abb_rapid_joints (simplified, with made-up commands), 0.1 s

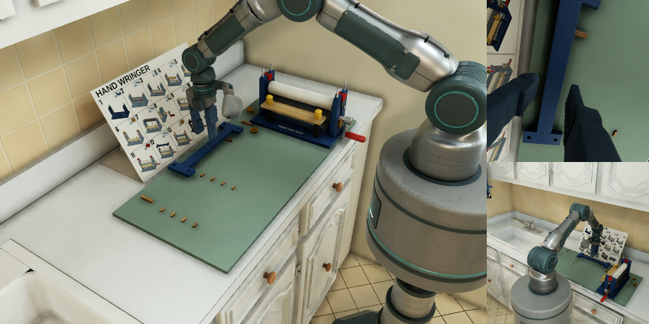R joints 18 60 71 1 55 -85, 657 -196 85, -9 5 -99, -92 39 10, 40. Torso joints 330. Base. Camera 289 936 852, 19 -78 -60, -98 -22 -2
MoveAbsJ [17.7,60.0,70.9,1.1,54.9,-85.3], v10, fine, tool0;
g_MoveTo 40.0;
Set_torso [330.2];
Set_base [0.0,0.0,0.0];

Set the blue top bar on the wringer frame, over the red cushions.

MoveAbsJ [17.5,60.8,70.7,0.4,53.9,-88.1], v80, fine, tool0;
Set_base [0.2,0.1,0.0];
